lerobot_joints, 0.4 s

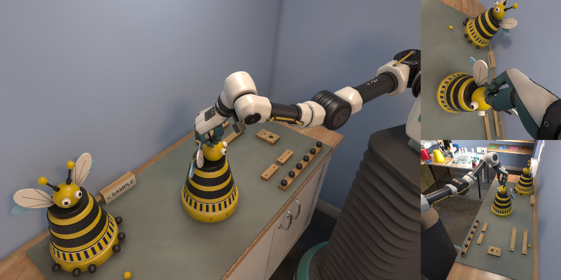R joints 75 -8 39 -25 -92 12, 678 -218 316, -24 -21 -95, 94 -29 -17, 1, tips 15 38 124, 24 50 125, 6 58 125, -11 43 56, -22 42 51. Torso joints 443. Base. Camera 924 481 928, -25 -73 -63, -94 33 -1
{"j1.pos": 74.8, "j2.pos": -7.9, "j3.pos": 38.9, "j4.pos": -25.1, "j5.pos": -92.1, "j6.pos": 12.0, "grip.pos": 1, "thumb_x.pos": 15.1, "thumb_y.pos": 37.9, "thumb_z.pos": 124.0, "index_x.pos": 23.6, "index_y.pos": 50.1, "index_z.pos": 124.7, "middle_x.pos": 5.8, "middle_y.pos": 57.7, "middle_z.pos": 124.5, "ring_x.pos": -10.6, "ring_y.pos": 43.3, "ring_z.pos": 55.6, "little_x.pos": -22.1, "little_y.pos": 41.6, "little_z.pos": 50.9, "t1.pos": 442.5, "forward.pos": 0.0, "left.pos": 0.0, "turn_left.pos": 0.0}

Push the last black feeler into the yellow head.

{"j1.pos": 76.7, "j2.pos": -8.0, "j3.pos": 36.6, "j4.pos": -24.5, "j5.pos": -92.2, "j6.pos": 12.4, "grip.pos": 0, "thumb_x.pos": 13.7, "thumb_y.pos": 50.4, "thumb_z.pos": 119.7, "index_x.pos": 23.0, "index_y.pos": 48.5, "index_z.pos": 124.0, "middle_x.pos": 5.5, "middle_y.pos": 47.3, "middle_z.pos": 119.7, "ring_x.pos": -10.8, "ring_y.pos": 43.7, "ring_z.pos": 55.3, "little_x.pos": -21.6, "little_y.pos": 41.5, "little_z.pos": 50.9, "t1.pos": 442.6, "forward.pos": 0.0, "left.pos": 0.1, "turn_left.pos": 0.0}
